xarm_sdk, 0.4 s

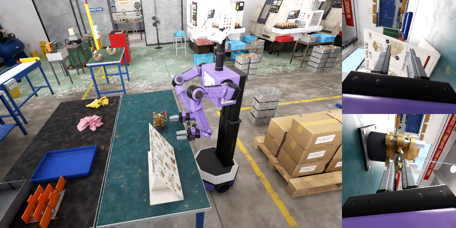R 465 20 94, 99 -16 -2, 6 30 95, 16. L 479 277 119, 98 -18 0, 0 0 -100, 36. Base. Camera 734 1254 982, -18 -81 -55, -97 25 -6
right.set_servo_cartesian([464.8, 19.6, 94.1, 91.0, 17.8, 81.0])
right.set_gripper_position(147)
left.set_servo_cartesian([478.5, 277.4, 119.0, -90.1, 0.2, -100.1])
left.set_gripper_position(323)
base.move(0.0, 0.0, 0.0)

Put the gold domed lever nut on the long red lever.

right.set_servo_cartesian([473.0, 21.8, 91.1, 89.9, 20.0, 81.0])
right.set_gripper_position(2)
left.set_servo_cartesian([478.7, 276.4, 119.1, -90.0, 0.2, -100.1])
